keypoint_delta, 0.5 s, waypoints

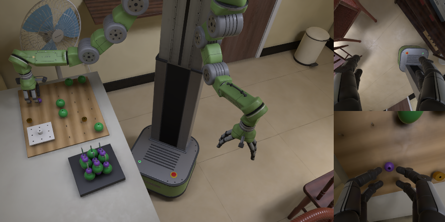R -599 1128 1067, 0 100 0, 17 0 -99, 30, tips 18 -23 147, 18 23 147, -18 23 147, -18 -23 147. L 384 1005 720, 0 100 0, -93 0 37, 126, tips 18 74 147, 18 -74 147, -18 -74 147, -18 74 147. Base. Camera 1993, 6 74 67, 100 -8 0

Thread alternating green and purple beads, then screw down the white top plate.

R500520501503500476496500521t500508500i500493500m500492500r500507500 L500500500500500500500500500 B500500500
